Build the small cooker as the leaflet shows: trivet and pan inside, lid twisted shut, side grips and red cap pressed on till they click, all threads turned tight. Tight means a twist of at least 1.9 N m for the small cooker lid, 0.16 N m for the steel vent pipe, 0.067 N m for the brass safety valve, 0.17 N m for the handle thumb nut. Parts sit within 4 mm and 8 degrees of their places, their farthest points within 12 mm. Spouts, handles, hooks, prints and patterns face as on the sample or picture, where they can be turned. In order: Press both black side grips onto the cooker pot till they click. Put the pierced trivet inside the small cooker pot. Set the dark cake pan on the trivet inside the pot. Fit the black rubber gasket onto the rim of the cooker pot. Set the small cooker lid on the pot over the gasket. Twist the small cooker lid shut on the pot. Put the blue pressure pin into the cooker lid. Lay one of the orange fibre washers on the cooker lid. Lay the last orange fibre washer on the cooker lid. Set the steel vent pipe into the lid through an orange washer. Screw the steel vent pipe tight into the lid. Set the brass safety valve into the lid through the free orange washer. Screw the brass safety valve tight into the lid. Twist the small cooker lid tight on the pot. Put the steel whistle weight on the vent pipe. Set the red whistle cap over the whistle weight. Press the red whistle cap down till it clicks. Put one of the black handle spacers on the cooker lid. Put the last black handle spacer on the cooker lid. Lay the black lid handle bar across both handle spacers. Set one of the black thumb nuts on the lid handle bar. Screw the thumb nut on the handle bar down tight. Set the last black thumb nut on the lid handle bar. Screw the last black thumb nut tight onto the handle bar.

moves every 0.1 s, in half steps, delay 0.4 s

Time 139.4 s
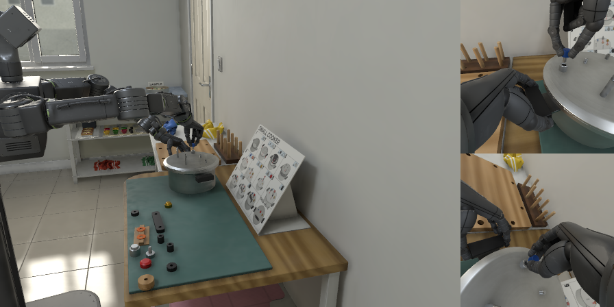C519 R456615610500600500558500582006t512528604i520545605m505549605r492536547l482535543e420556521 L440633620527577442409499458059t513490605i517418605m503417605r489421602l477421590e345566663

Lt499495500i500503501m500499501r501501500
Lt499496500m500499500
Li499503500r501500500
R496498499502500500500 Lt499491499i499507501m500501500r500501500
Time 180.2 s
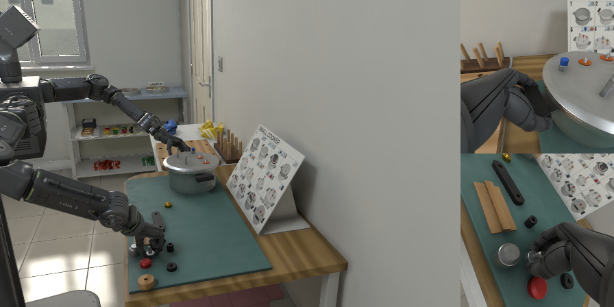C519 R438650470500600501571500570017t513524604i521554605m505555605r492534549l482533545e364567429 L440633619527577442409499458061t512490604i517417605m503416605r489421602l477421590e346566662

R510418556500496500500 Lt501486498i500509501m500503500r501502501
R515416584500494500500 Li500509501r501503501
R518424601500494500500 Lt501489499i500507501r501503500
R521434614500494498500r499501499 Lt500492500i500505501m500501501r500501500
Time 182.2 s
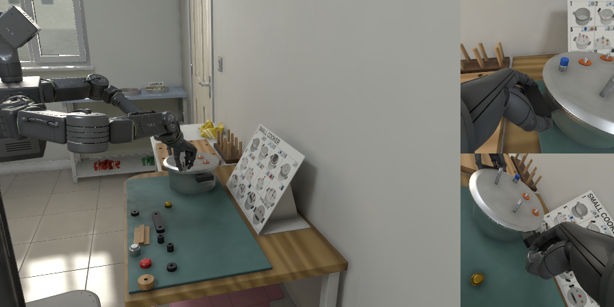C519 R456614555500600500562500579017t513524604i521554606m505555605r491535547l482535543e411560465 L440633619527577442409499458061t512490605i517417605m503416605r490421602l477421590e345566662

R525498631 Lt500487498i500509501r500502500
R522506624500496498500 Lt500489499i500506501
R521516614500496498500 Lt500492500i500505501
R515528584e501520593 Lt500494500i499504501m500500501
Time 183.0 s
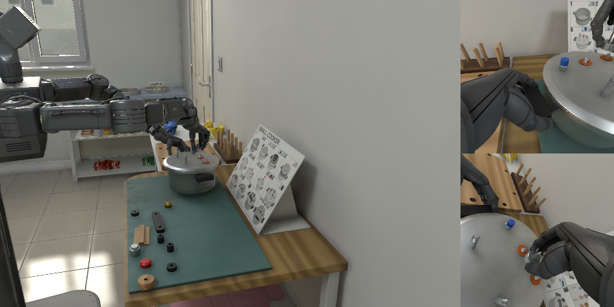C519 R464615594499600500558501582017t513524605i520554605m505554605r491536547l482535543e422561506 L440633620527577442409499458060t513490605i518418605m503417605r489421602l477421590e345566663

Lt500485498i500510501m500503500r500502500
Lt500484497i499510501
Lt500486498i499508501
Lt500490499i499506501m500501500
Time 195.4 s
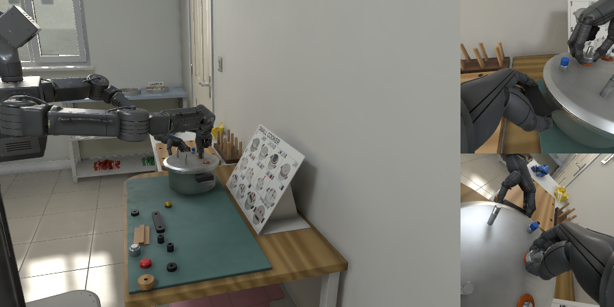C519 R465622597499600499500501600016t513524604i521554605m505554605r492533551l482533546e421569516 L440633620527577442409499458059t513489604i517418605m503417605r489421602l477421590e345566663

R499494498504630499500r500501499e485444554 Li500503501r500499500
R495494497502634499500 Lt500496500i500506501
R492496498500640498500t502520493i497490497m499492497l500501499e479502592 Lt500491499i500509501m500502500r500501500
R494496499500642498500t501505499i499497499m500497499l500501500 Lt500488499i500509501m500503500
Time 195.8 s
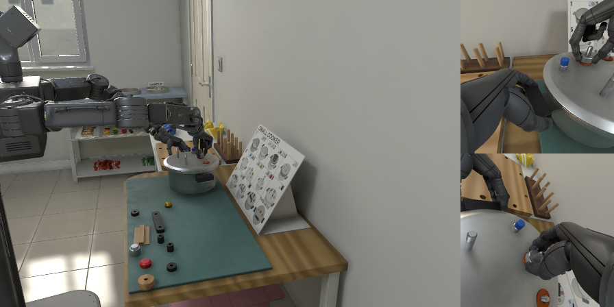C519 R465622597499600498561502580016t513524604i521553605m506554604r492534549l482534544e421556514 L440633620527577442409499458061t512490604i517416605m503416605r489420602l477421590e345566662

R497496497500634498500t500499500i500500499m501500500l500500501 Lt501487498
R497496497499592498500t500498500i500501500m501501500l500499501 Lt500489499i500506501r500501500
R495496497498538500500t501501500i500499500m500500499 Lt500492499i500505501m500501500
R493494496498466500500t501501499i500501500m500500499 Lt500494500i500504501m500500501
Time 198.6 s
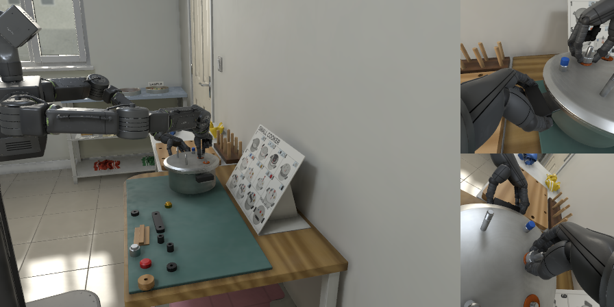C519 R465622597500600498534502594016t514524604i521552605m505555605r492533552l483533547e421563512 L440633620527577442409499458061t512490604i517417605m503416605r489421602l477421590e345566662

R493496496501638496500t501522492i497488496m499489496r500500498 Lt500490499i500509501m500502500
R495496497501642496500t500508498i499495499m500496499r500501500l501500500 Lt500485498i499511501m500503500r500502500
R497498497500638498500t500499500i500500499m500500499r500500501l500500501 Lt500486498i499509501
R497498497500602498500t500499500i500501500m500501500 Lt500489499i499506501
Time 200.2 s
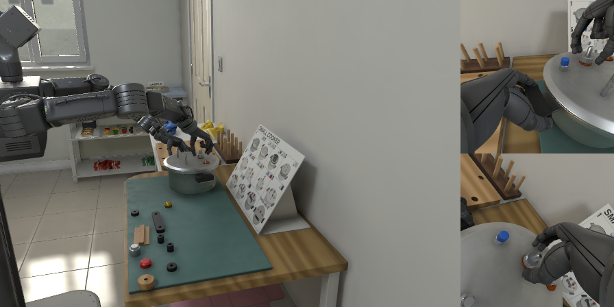C519 R465620597498600498575502566038t513514604i520566605m506565605r492533553l482533547e421556513 L440633620527577442409499458059t512489604i517418605m503417605r489421602l477421590e345566663

R497502497506438501500t500503500i500496500m500495500 Lt500496500
R494500499t500503500i500496500m500496500 Lt500496500i500503501
Rt500503500i500496500m500495500 Lt500497500m500500499
Rt500504500i500496500m500495500 Lt500492499i499507501m500501499
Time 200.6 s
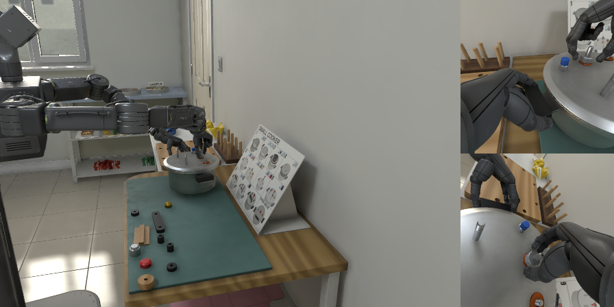C519 R465622597500600498511502599029t513518604i520561605m506561605r492534555l482533550e420569516 L440633620527577442409499458060t512490604i517417605m503416605r489421602l477421590e345566662

Rt500504500i500496500m500495500 Lt500487498i499511501m500503499
R499498498500510500500t500499500i500495500m500501500 Lt500484498i500512501m500503500r500502500
R497498497498546500500t500501500i500499500m500499500e507478469 Lt500487498i500508501
R497498497498584500500t501513497i499496499m499494498r500500499l501500499 Lt500491499i500506501m500501500
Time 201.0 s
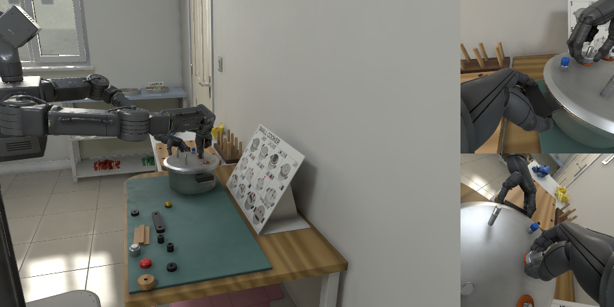C519 R465622597499600500493500600022t513521604i520556605m506556605r492534555l482533550e420571519 L440633620527577442409499458061t513490605i518417605m503416605r490421602l477421590e345566663

R500496498500612498500t502522493i498491497m499489496r500500497l501500498 Lt500493499i500505501m500500501r501501500
R504494499502622499500t503528489i498486495m499485494e501418496 Lt500496500i500503501r501500500
R504494499504626499500t502526489i498486494m499486493r500500498l500500498 Lt500497500m500499500
R500494498504628499500t501527489i497485495m499486494r500500498l500500498 Lt500498500i500503501
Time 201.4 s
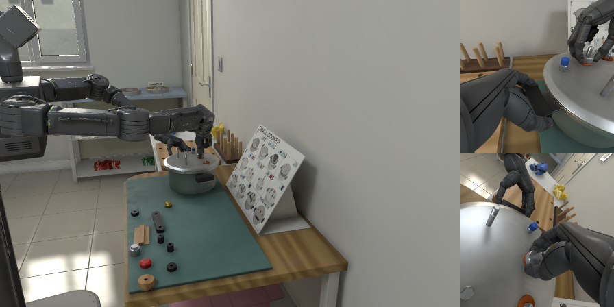C519 R465622597499600499507501600020t513521605i520554606m506555606r492534555l482533550e421567514 L440633620527577441409499458059t513489604i518418605m503417605r489421602l477421590e345566662

R497496497502632499500i497487495r500500498 Lt500497500
R493496496503638497500t500525490i498488496m500488495l500500499 Lt500494500i499507501m500501500
R495496497501642496500t500512497i500494498m500494498 Lt500489499i499510501m500503500r500502501
R497498497501642496500t500499500i501500500m500499500r500500501l500500501 Lt500487498i499510501
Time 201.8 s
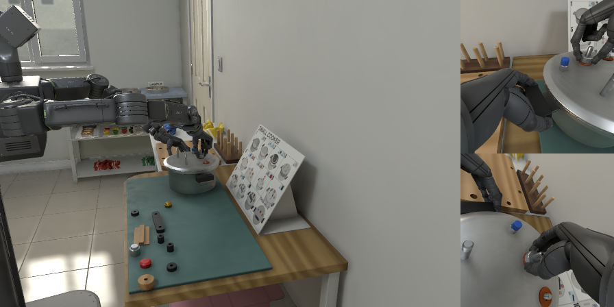C519 R465622597498600499575502566016t514524604i520553605m505553605r492534552l482533547e420554515 L440633620527577441409499458062t513490604i518416605m503415605r490421602l477421590e345566662

R497498497500610498500t501499500i500501500m500500499 Lt500488499i500507501
R495498497t501502500i499499500m500499500 Lt500491499i500506501m500501500r501500500
R495494497500492500500t501502500i499499500m500499500e500492502 Lt500494500i500505501
R493490496500428500500t500499499i500501499m500501499 Lt500495500i500504501m500499500
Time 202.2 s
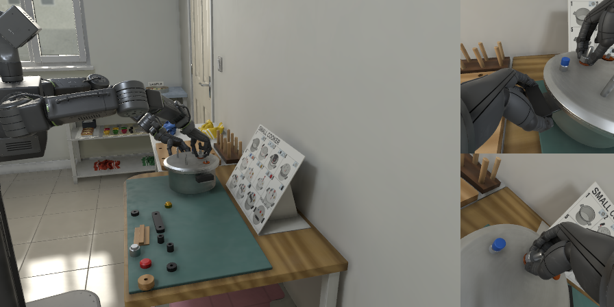C519 R465622597499600500600501502017t514523605i521553605m505554606r492534551l482533546e417554529 L440633620527577442409499458060t513490604i517418605m503417605r489421602l477421590e345566662

R497488495500384500500t500493499i500508499m500507499r500500501l500500501 Lt500496500i500503501
R501488496500366500500t499488499i500513499m500513498r500500502e530488398 Lt499496500r500499500
R504490499500360500500t499491500i499511500m501510500l500500501e524506407 Lt500495499i499507501m500501500
R504492501502362500500t499499500i499502500m501501500r500500502l500500501e518524424 Lt500490499i499510501m500502500
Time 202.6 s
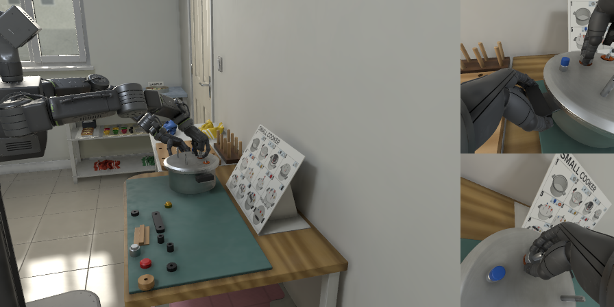C519 R465622597500600500596500474020t515522605i520555606m505555606r492534552l482533547e416554532 L440633620527577441409499458060t513490605i518417605m503417605r490421602l477421590e345566663

R500498500502364500500l500500501 Lt500486498i500511501m500503500r500501500
R494504499504368499500l500500501 Lt500487498i500508501
R493508496504370499500t499505500i500497500m500497500r499500501l500500502 Lt500491499i500506501m500501500
R497506495504372499500i500496500m500496500 Lt500494500i500505501
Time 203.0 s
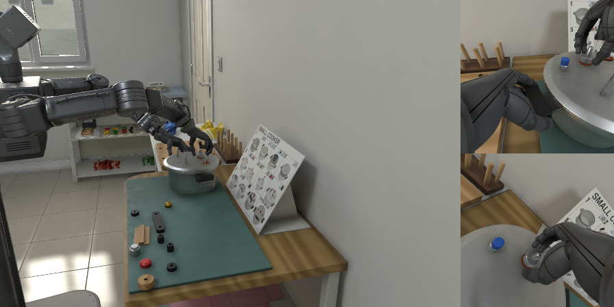C519 R465620597498600498583502555041t513512604i520566605m505566605r492534554l482533548e420553516 L440633620527577442409499458060t513490604i517417605m503416605r489420602l477421590e345566662

R501504496506392501500t500504500m500496500 Lt500496500i500504501m500500501r501500500
R499502498506430501500t500503500i500497500m500496500 Lt500496500
R496502499t500503500i500496500m500496500 Lt500497500i500503501m500499500
Rt500503500m500496500 Lt500496500i500505501m500500499
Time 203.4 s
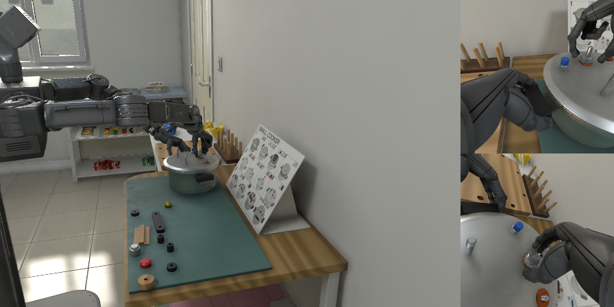C519 R465621597499600497532503595033t513517604i520563605m505562605r492534555l482533550e421565513 L440633620527577442409499458060t512489604i517417605m503416605r489420602l477421590e345566663

Rt500503500i500497500m500496500 Lt500491499i500508501m500502499
Rt500503500i500497500m500496500 Lt501486498i500511501m500503500r500501500
R497498497500504500500t500504500i500497500m500501500 Lt501487498i500510501
R494498499500538500500t500499500i500496500e507482471 Lt500491499i500506501m500501500
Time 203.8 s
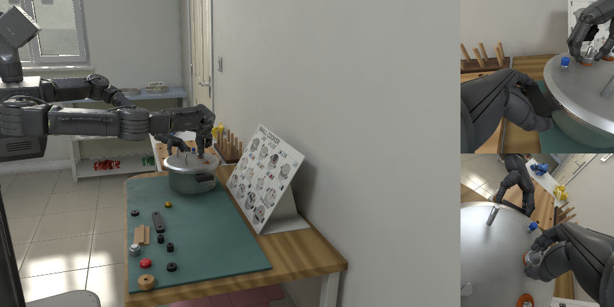C519 R465622597499600500493500600023t513521604i520558605m505556605r491534556l482533550e420570519 L440633620527577442409499458061t512490605i518417605m503416605r490420602l477421590e345566663

R494498499500578498500t501508498i500498499m500495498r500500499l501500499 Lt500494499i500505501
R498496500500608498500t502519494i499493498m499490497r500500497l501500498 Lt500495500i500504501m500500501
R502494500502622499500t504528489i498489496m499486495 Lt500497500i500503501m500499500r500499500
R502494500504626501500i498488496l501500498e493418521
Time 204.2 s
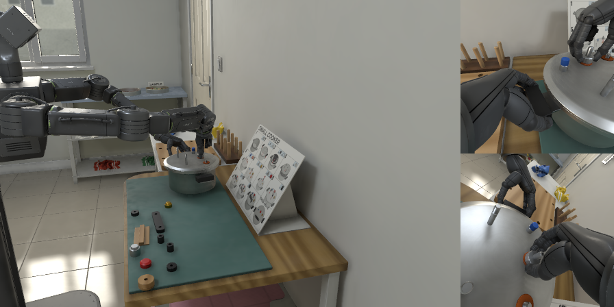C519 R465622597499600499498501600021t512522605i520555605m506556605r491534556l482533550e420570517 L440633620527577442409499458060t513489604i518418605m503417605r490420602l477421590e345566663

R500494500504628501500i498487496r500500498l501500498 Lt500498500i500503501
R496494499502630499500t502527489r500500498 Lt500496500i500506501m500501500
R492496498501636496500r500500498l500500498 Lt501492499i500509501m500502500
R492496498501640496500t501514496i499494498m500494498r500500499l500500499 Lt501490499r500501500
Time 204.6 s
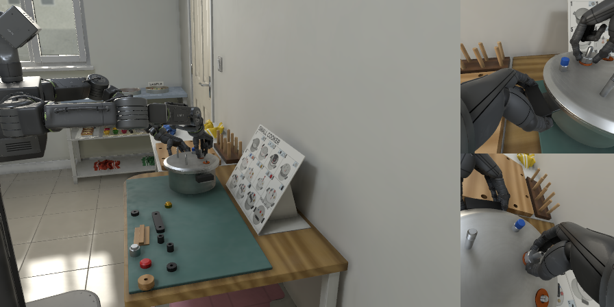C519 R465622596499600499560502580017t513524604i519554605m505552605r491534553l482533548e421557513 L440633620527577442409500458061t512490604i518416605m503415605r489419602l477421590e345566663

R496498499501644496500t501500500i500499500m500499500r500500501l500500501 Li500507501
R498498500500620498500t501499500i500501500m500501500 Lt500492499i500505501
R496496499500574500500t500499500i500502500 Lt500494500i500504501
R494494499498508501500t501502500i500500499m500499500 Lt500496500m500500501
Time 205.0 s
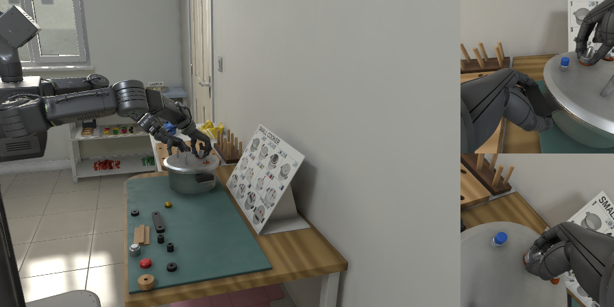C519 R465622596499600500599501517017t513524604i519555605m505553605r492533551l482533546e418552524 L440633620527577442409499458060t513490604i518418605m503416605r489419602l477421590e345566662

R493490496498442501500i500501500m500500499 Lt500497500i499504501m500499500
R495488495500394500500t500495499i500506500m500507499r500500501 Lt500497500i499503501
R499488496502368500500t500490500i500511501m500513499l500500501e531484394 Lt500495500i499505501m500501500
R502492499502360500500r500500502e525502403 Lt500491499i500508501m500502500r500501500
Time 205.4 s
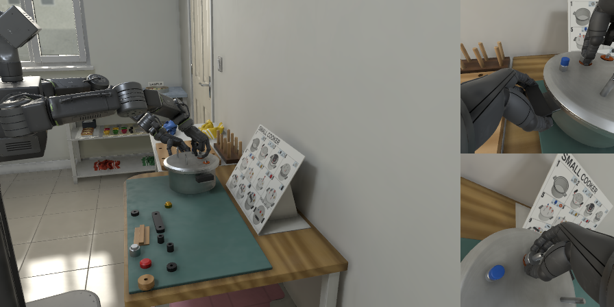C519 R465622597500600500596500472021t513521605i519556605m505555606r492533552l482533547e415556535 L440633620527577441409499458061t513490605i518417605m503416605r489420602l477421590e345566662

R504494499500362500500t500496500i501504500m500505500l500500501e518520422 Lt501488498i500510501m500503500r500502500
R502496500502364500500t500502500i501498500m500497501l500500501
R496502499502368499500r500500501l500500501 Lt500491499i500506501
R492506498504370499500t499505500i500497500m500498500l500500501 Lt500494500i500504501m500500501
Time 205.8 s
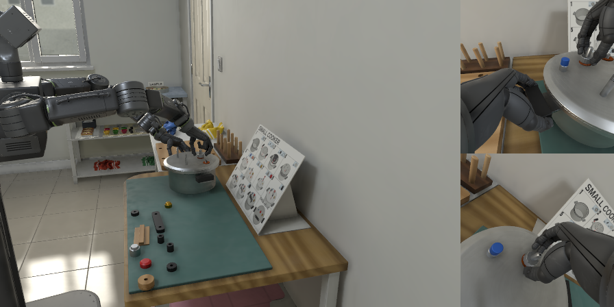C519 R465620597499600500594501534039t513513605i519565606m505566605r492533554l482533548e419553520 L440633620527577442409500458060t512490605i517417605m503416605r489420602l477421590e345566663

R497508497504374499500t499505500i500494500m500494500 Lt500496500
R499508496504386501500t500504500 Lt500496500i500503501m500499500r501501500
R499504498506422501500t500504500i500494500m500495500 Lt500497500r501500500
Rt500504500i500494500m500494500 Lt500496500i500505501
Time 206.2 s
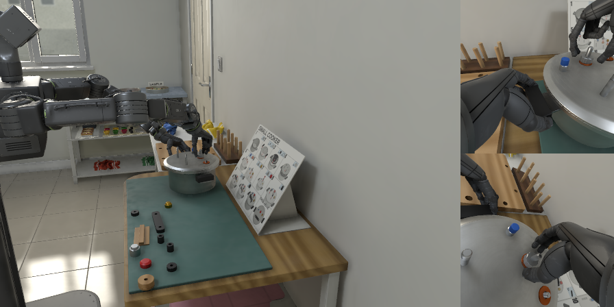C519 R465621597500600498543502590035t513516604i520563605m505564606r492533555l482533549e421561512 L440633620527577442409500458060t513490604i518417605m503416605r489421602l477421590e345566663

Rt500504500i500494500m500495500 Lt500491499i500508501m500502500r500501500
Rt500504500i500494500m500494500 Lt501487499i499510501m500503500
Rt500502499i499497499m500498499 Lr500502500
Rt501513496i498493497m500494497r500501499l501500499 Lt500491499i500506501m500501500
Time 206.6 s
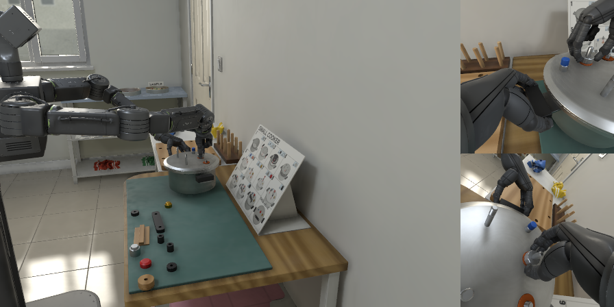C519 R465622597499600500493500600021t513521605i520555606m505556606r492533555l482533550e420570518 L440633620527577442409500458061t513490604i518417605m503416605r490420602l477421590e345566663

R497500497498530500500t502523492i498488496m500489495r500500498l501500498 Lt500493499i500505501
R494498499498570500500t503527490i498485495m500487494r500500497e509464453 Lt500495500i500504501m500499500
R496496499500604500500t503526490l500500498 Lt500496500i500503501
R502494499502620500500t504527489i497485494m499487494r500500498l500500498 Lt500497500r501500500
R502494499504626501500r500500498 Lt500496500i500504501
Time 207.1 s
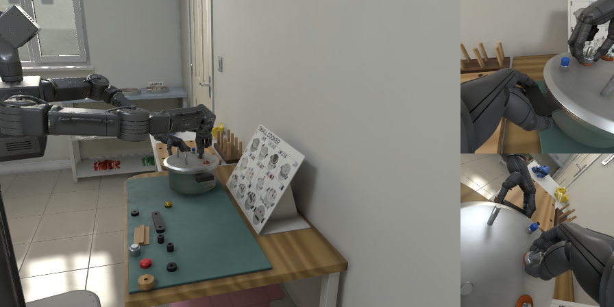C519 R465622597499600500493500600018t513523604i520554605m505554605r492534555l482533549e420570518 L440633620527577442409499458060t513490604i518417605m503417605r489421602l477421590e345566662

R500494498502628499500r500500498l501501498e490428543 Lt500492499i499508501m500502500r501501500
R497496497502630499500 Lt500488498i499511501m500503500r500502500
R493496496503634497500m500489495r500500498l500500498 Lt500487498
R492498498501640496500t503517495i498491497m500493497r500500499l500500499 Lt500489499i500507501r500502500
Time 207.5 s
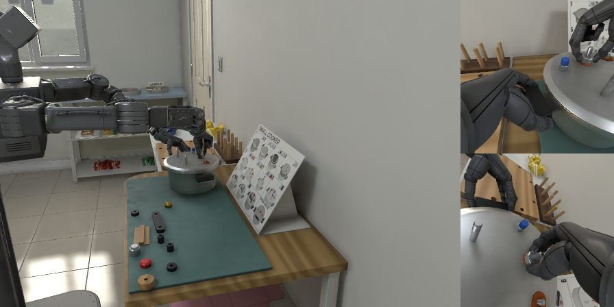C519 R465622597499600498556502582016t512524604i521553605m504552605r492533551l482533546e421559512 L440633620527577442409500458061t513490605i518416605m503416605r489420602l477421590e345566663

R494498499501642496500t500502500i500498500m500498500r500500501l500500501 Lt500492500i500505501m500501500
R496498499500626498500t500499500i500500499m500501500 Lt500494500i500504501m500500501
R496498499500582500500t500499500i500501500m500501500 Lt500496500i500504501m500499500
R494496499500524500500t501501500i499500500m500500499e489506528 Lt500497500i500503501r501501500
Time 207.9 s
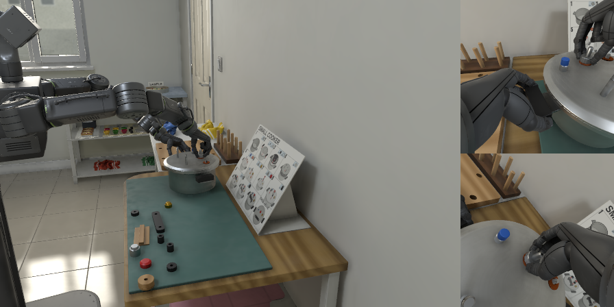C519 R465622596499600500595501530016t512524604i521554605m504552605r492533549l482534544e419552523 L440633620527577442409499458059t513489604i517418605m503417605r489421602l477421590e345566663

R495492497500454502500i500501500m500500499 Lt500496500i500506501
R495488495500402502500t501496500i500505500m500505500 Lt500492499i499508501m500502500
R499488496500372502500t501490499i500512500m501512500r500500502l500499502e530482398 Lt500487498i499510501m500503500r500502500
R501490496500362500500m501512500r500501503l500499503e526496405
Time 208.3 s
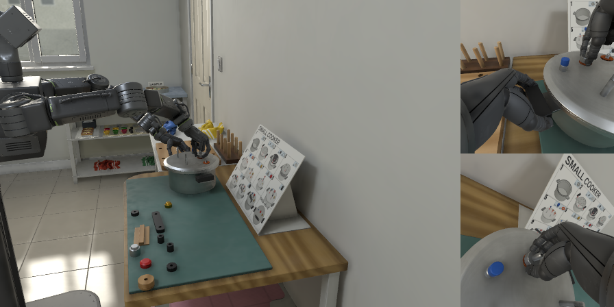C519 R465622597500600501595500468020t511521605i521555605m504554605r492533551l482534546e415556535 L440633620527577441409499458061t513490605i518417605m503416605r489421602l477421590e345566662

R504492499502362500500t501495500i500506500m501507500l500499503e521516421 Lt500490499i500507501
R502496500502364499500t500502500i500498500m501499500r500500502 Lt500494500i500505501m500500501r501501500
R496502499504366499500r500500502l500500501 Lt500496500i500504501
R492508498504370499500t500504500l500500501 Lt500496500i500503501
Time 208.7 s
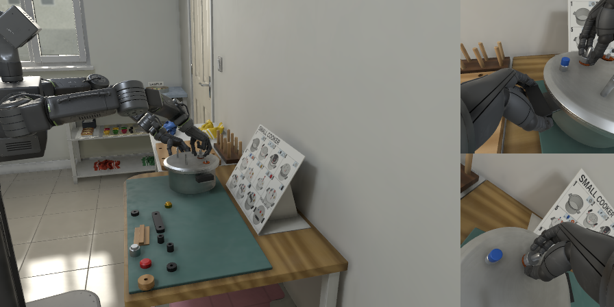C519 R465621597499600500598501520035t512515604i520563606m504562605r492533552l482533547e419552521 L440633620527577442409499458059t513489604i517418605m503417605r489421602l477421590e345566662

R495508497504372501500t500505500i499494500m500495500 Lt500497500r501500500
R499508496504382501500 Lt500494499i500507501m500501499r500501500
R499504498506414501500t500504500i500494500m500495500 Lt500489499i500510502m500502500
R497502497t500503500i500494500m500495500 Lt501484498i500512502m500503500r501503500
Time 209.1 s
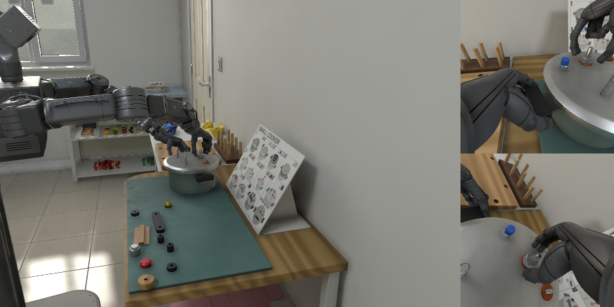C519 R465621597499600498555502584036t512515604i520564606m505564605r492534555l482533549e421560512 L440633620527577442409499458061t512490605i517417605m503416606r489421602l477421590e345566662

R497500497502482499500t500503500i500494500m500495500 Lt501486498i500509501r501502500
Rt500503500i500494500m500495500 Lt500488499i499507501m500502500r501501500
Rt500504500i500499499m500499500 Lt500490499i499506501m500501500
Rt499500500i500497499 Lt500493500i500505501
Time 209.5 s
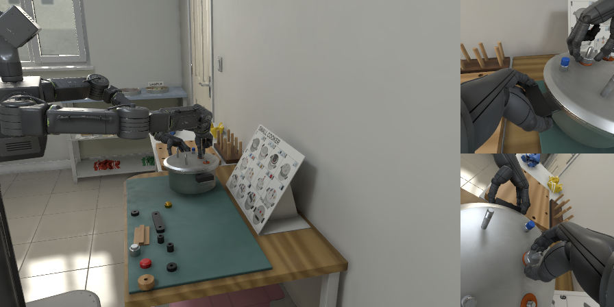C519 R465622597499600499497501600025t513520604i520557606m505559605r492534555l482533550e420570518 L440633620527577442409499458060t512490604i518418606m503417606r489422602l477421590e345566663

R497498497500518500500t501510497i499491497m500494497r500500499l500500499 Lt500496500i500504501m501500500r500501500
R494498499500548500500t502520493i498486496m499488495r500500497l501500498e508476465 Lt500497500m500499500
R495496497500576500500t503527489i497484494m499486494 Li500503501r501500500
R497496497500592500500t503526490r500500498l501501498 Lt500492499i499507501m500501500
